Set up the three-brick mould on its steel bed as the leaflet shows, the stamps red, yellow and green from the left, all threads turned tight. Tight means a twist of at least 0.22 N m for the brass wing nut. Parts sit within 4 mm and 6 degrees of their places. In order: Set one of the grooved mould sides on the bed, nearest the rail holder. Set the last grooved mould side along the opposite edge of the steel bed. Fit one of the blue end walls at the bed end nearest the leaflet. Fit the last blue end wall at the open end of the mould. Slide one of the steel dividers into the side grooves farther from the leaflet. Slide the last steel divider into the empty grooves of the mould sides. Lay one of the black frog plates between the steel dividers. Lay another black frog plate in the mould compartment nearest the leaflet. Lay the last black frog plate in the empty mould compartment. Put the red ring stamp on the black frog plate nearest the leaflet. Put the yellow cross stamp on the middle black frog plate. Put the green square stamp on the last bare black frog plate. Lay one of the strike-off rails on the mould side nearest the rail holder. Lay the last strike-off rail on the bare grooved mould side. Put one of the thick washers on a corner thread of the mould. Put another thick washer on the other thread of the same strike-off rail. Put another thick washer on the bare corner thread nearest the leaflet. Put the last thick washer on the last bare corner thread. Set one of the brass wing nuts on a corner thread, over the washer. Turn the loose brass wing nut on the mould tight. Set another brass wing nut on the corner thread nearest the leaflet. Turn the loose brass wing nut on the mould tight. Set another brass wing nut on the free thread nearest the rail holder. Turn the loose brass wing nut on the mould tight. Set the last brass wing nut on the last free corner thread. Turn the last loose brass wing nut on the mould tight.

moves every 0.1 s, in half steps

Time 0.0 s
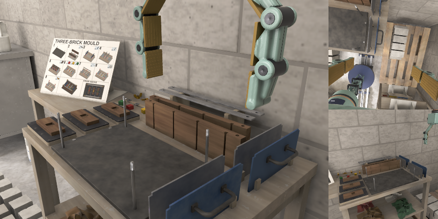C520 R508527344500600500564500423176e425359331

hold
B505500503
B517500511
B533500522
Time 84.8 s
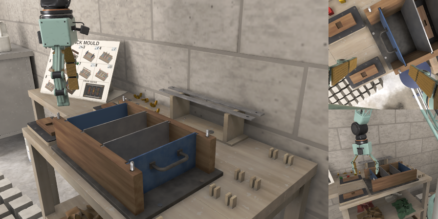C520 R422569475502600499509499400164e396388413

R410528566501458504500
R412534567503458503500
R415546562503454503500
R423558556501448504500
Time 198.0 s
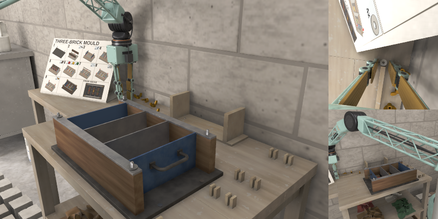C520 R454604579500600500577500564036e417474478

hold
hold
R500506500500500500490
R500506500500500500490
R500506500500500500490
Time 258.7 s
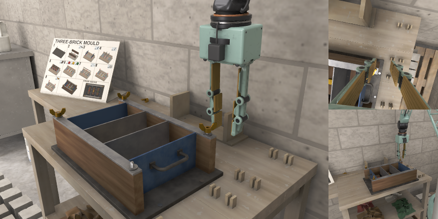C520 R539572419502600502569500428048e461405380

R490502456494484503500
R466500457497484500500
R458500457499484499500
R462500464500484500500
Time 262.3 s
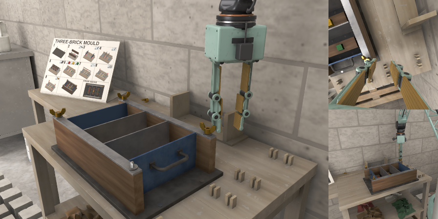C520 R540572423499600500598501522048e463407383

R483500457499484499500
R456500473499484501500
R444500491497484500500
R445500509497484500500
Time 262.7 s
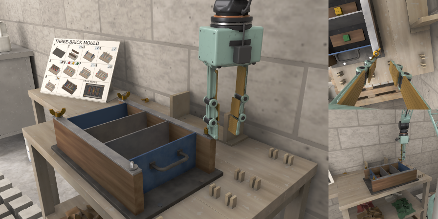C520 R534572415500600501594499534047e459403379

R459500535499484501500
R471500554499484501500
R474500562500484503500
R478500561500484503500
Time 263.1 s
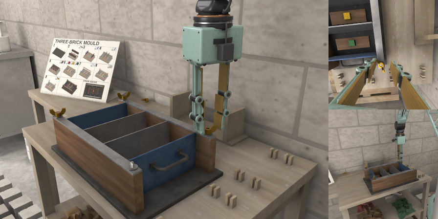C520 R526572424501600500589500545048e455402385

R504500552501484501500
R531502543501484501500
R546502530501484501500
R551500512503484500500
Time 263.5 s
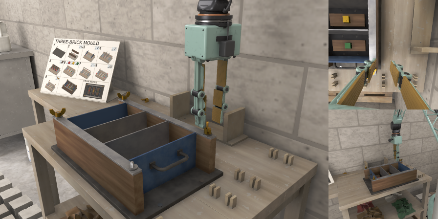C520 R529572432500600499584501554048e457406390

R543500483503484500500
R536500459501484499500
R536500454501484499500
R527500454501484499500
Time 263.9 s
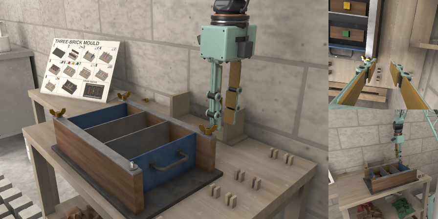C520 R537573429499600499577501563048e462408386

R505500453500484497500
R474500456500484497500
R454498467500484497500
R446500483497484500500
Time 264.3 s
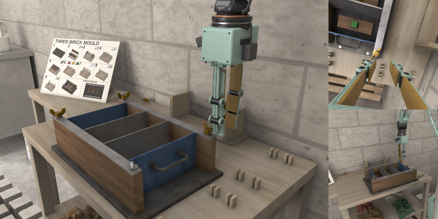C520 R536573419501600501569499573047e460405381

R448500512499484501500
R457500528499486501500
R472502517
R484502498
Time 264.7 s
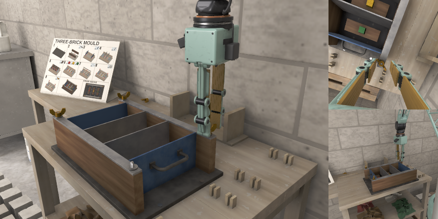C520 R527573422501600500561499579048e455402383

hold
hold
hold
R500500500499500501460
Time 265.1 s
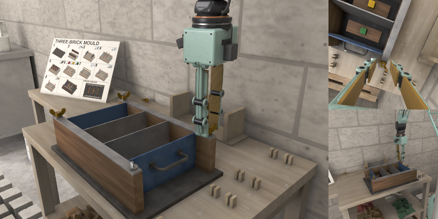C520 R526573421500600500562500579048e455401383

hold
hold
hold
hold
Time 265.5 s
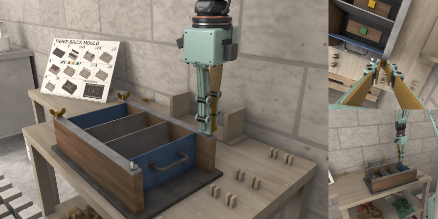C520 R526573421500600500562500579017e455402383

hold
R500500500500512500500
R500500500500540500500
R500500500500564500500
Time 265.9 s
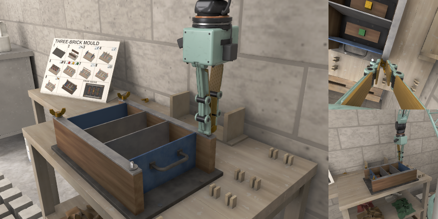C520 R526573421500600500570500571017e455402383

R500500500500576500500
R500500500500578500500
R500500500500576500500
R500500500500576500500
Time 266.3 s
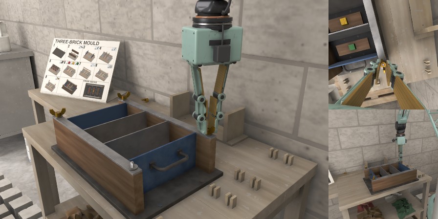C520 R526573421500600500597500524016e456402383

R500500500500576500500
R500500500500576500500
R500500500500576500500
R500500500500578500500
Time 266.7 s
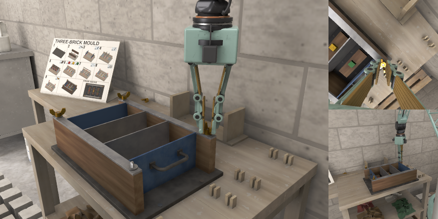C520 R526573421500600500595500470016e456402383

R500500500500578500500
R500500500500576500500
R500500500500576500500
R500500500500576500500
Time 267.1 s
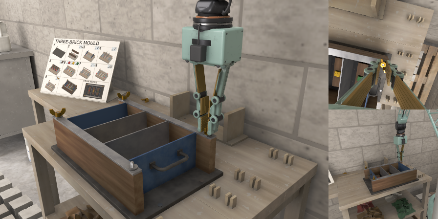C520 R526573421500600500566500424016e456402383

R500500500500576500500
R500500500500576500500
R500500500500578500500
R500500500500578500500
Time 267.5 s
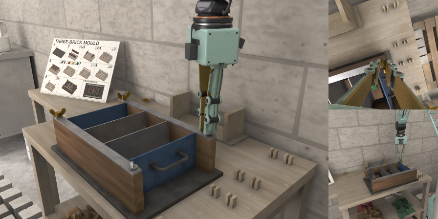C520 R526573421500600500517500401017e456402383

R500500500500578500500
R500500500500568500500
R500500500500542500500
R500500500500494500500
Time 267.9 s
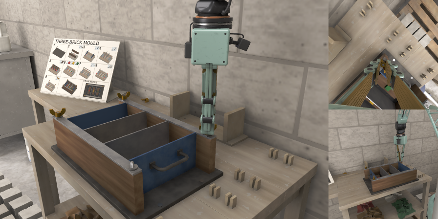C520 R526573421500600500477500403017e456402383

hold
hold
hold
hold
R500500500500512500500
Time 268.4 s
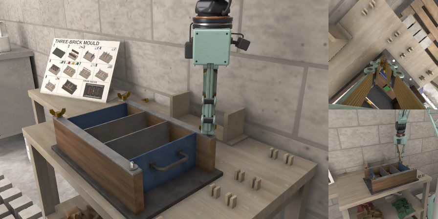C520 R526573421500600500482500402017e456402383

R500500500500524500500
R500500500500522500500
hold
hold
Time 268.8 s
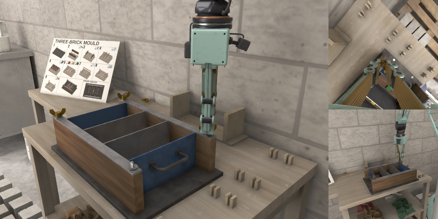C520 R526573421500600500475500403017e456402383

R500500500500510500517
hold
hold
hold
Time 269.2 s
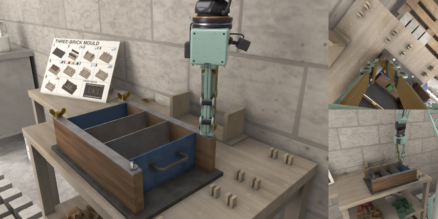C520 R526573421500600500472500404034e456402383

hold
hold
R500486500
R499470501
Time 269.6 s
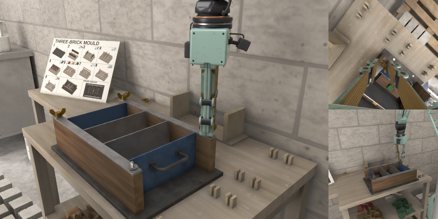C520 R526572421500600500471500404034e455401383

R497446511501494499500
R493436527503486500503
R483440551504474499500
R475456575506466497500
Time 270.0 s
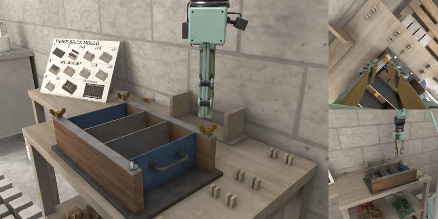C520 R524560426501600502480502402036e448396382

R468480596507464496500
R465498607507468496500
R464514611509470497500
R464522614509470497503
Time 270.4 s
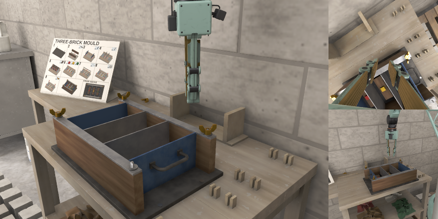C520 R517559447503600506504506400037e443396390

R464524611507470496500
R462526610509470494500
R462524610509470494500
R465526610510470496500
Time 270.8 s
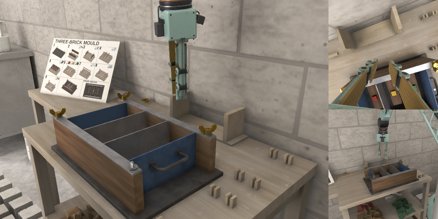C520 R510564469505599510525508404040e440401402

R464526614510470496500
R464526611510470493504
R462526610510470493500
R462526610509470492505
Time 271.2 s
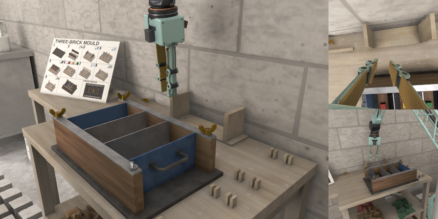C520 R502569492506599515545510412041e438406415

R464526611509470492500
R462526613509470492500
R465524610509470492500
R465526610509470492500
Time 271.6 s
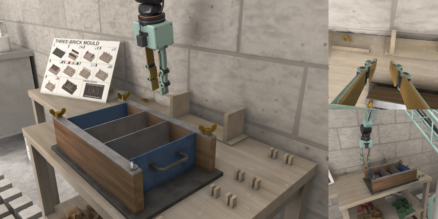C520 R494574514508598519564510424045e434414427

R464526611509470492500
R464526611509472492503
R464526611509474492500
R464526611507476490504
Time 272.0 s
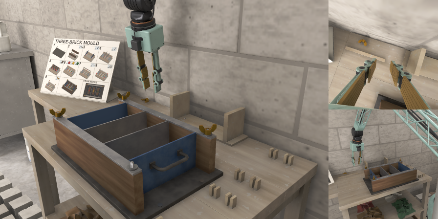C520 R486579537509597524578508438048e430423439

R464530611507476490500
R464532609507476490500
R468538599509472489500
R472542586509470489500
